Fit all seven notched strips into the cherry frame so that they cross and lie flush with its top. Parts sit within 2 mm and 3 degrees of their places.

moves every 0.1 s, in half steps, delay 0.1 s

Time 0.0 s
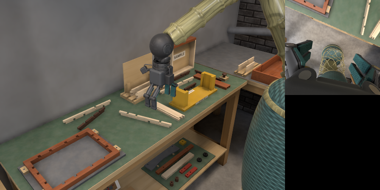C531 R515642474499600501567500575112e614537520

hold
R500496500
R500484500e500484500
R500466498e500466500
R500452498e502456500
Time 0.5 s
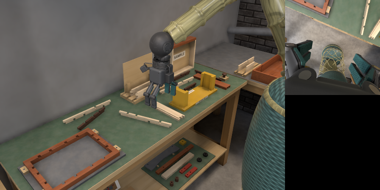C531 R515640474499600500567500574112e615536520

R500450498e504456498
R500454500e502458498
R500458500e500458500
R500458500e500458500
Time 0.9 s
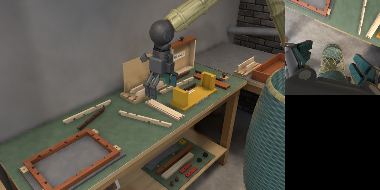C531 R515629474499600501567500574112e615526520

R500460500e500458500
R500460500e500458500
R500462500e498458500
R500470498e494460502
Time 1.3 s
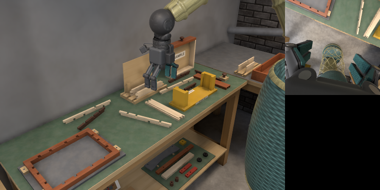C531 R515620474499600500567500574112e615517520

R500484498e494476502
hold
hold
hold
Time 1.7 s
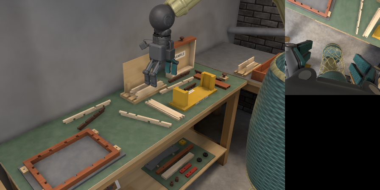C531 R515618474499600501567500575112e614512520

hold
hold
B505500502
B516500508
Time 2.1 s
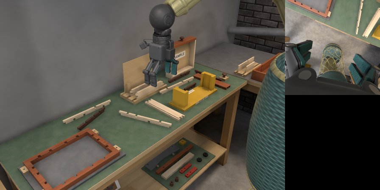C531 R515618474499600501567500575112e614512520

B530500516
B542501522
B551501527
B557502529
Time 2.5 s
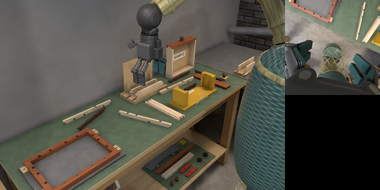C531 R501618477499600501563500578112e601512527

R500498498 B560502530
B558501528
B551501525
B541501522
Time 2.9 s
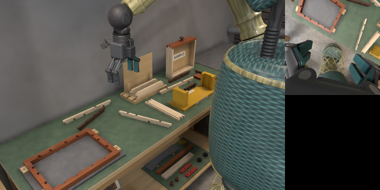C531 R476618481500600500556500583112e572512539

B530501515
B515500507
hold
R508496498
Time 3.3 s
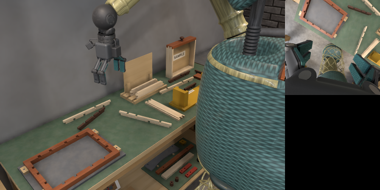C531 R466618482500600500553500585112e557512545

hold
hold
R490514512500492500500
R486526524500484500460
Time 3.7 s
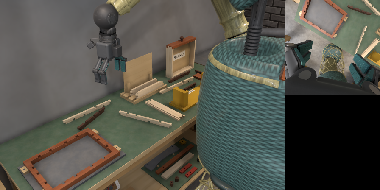C531 R467618482499600500552500585112e557512545

R476544538500476500460
R466558550500468500460
R460566558500464500460e456554558
R462566558500462500461
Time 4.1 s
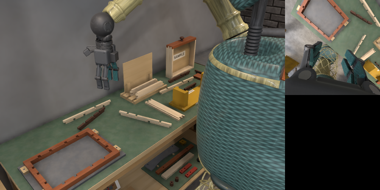C531 R461628491500600500534500594064e551518551

R462566560500460500500
R462566558500462502500
R462566558500462502500e466562554
R462566558500462500500
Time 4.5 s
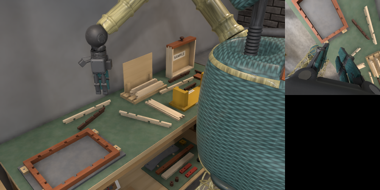C531 R453643504500600500505500600032e542530563

R462566560500462500500
R462568560500462502500
R462566558500462502500e474566542
R462566558500462500500e474568540
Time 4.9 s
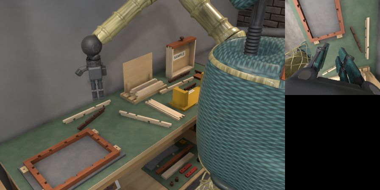C531 R444657517500600499476501597032e535544574

R462566558500462500500e476568536
R462566558500462502500e478566532
R462566558500460502500e480566530
R462566558502460502500e480564526
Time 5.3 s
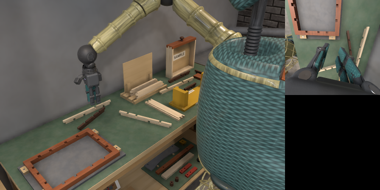C531 R436671529501600499449501586032e529560582

R462568558502462502500e480566524
R462566556500462502500
R462564556500464502500
R466560552500466502500
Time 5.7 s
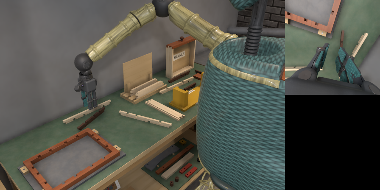C531 R427686542501600499427501568032e525575587

R472556542500472500500e486556512
R478550532502478500500e488548508
R488542518502488502500
R496534506
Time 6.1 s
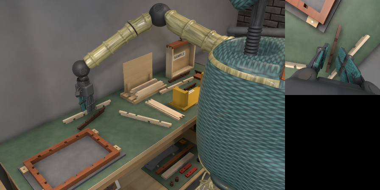C531 R421698551501600500415501553032e521587590

R500526500500498502500
R498520500
R500512500500500500500
hold
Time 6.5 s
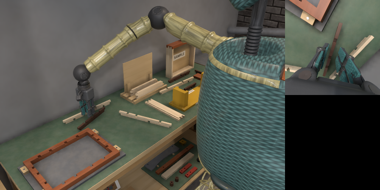C531 R421704551500600500414500551032e520590590

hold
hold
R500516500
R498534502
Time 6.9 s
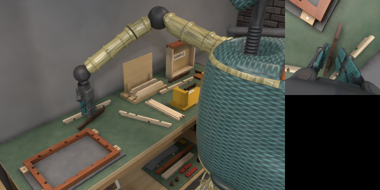C531 R421704551500600500414500551032e520591590

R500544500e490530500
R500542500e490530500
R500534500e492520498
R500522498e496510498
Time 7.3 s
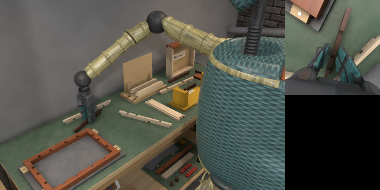C531 R421713552500600500414501552032e518596589

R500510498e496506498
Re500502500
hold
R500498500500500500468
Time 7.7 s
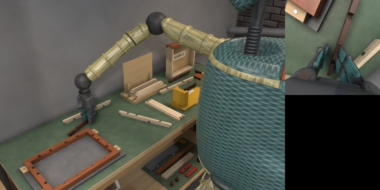C531 R421715552500600500414500552032e517597589

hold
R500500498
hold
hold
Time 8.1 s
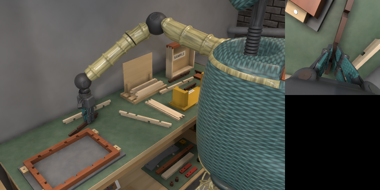C531 R421715552500600500414500551011e517597589

hold
R500480498
R500458494500498500500
R502436476500488500500e508466498
R502430452500476500500e504464492
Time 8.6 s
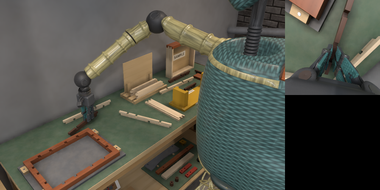C531 R421711551500600500414500551011e518594589

R502444426500462500500e492468480
R502466402500452500500e478484470
R502480394500450500500e472494466
R504484392500448500500e470496464
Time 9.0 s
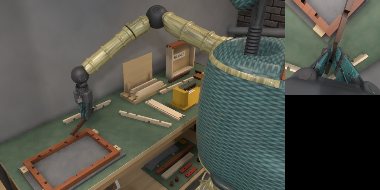C531 R422699536500600500404500527011e517588585

R504486394500448500500e468498460
R504484392498448500500e468500458
R504484392498448500500e466504456
R504484392498448500500e466502454
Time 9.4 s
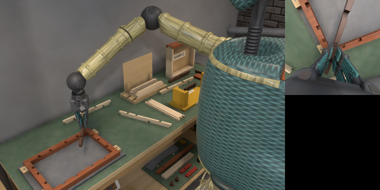C531 R422696513500600501401500488011e510587576

R504486392498448500500e466502450
R504486394500448500500e466506448
R502488400500452500500e468510450
R502496410498456500500e470514454
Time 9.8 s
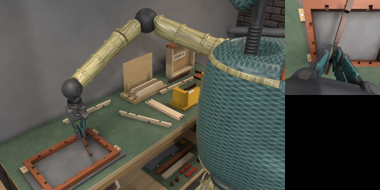C531 R423693490500600501413500451011e503588565

R502518438498470500500e476520466
R502540468500484500500e482528480
R502544490
R500536498
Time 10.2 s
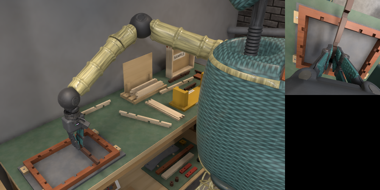C531 R424696476500600501427501432011e497592558

R500526500
R502520500
R500510500
R500502500
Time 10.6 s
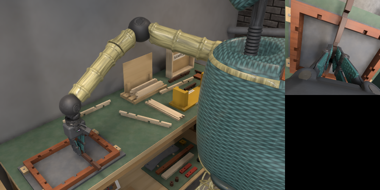C531 R424703475500600501427501431011e496595557

hold
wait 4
R500498502
hold
hold
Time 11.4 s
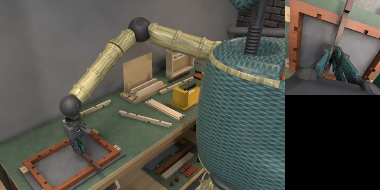C531 R424703476500600501427501431011e496595557

hold
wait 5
R500506498
R500512500500500502500
R498514500
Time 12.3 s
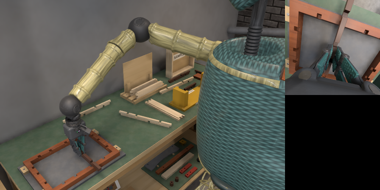C531 R424704476500600501427500431011e496596556

R498510502
R498508498
R500506496
R504506496
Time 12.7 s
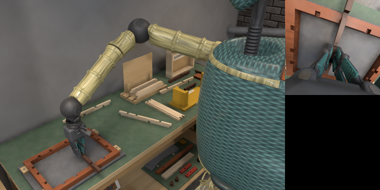C531 R423706476499600500427500431011e495597556

R506506498
R506508502
R502512506e500510504
R498514506
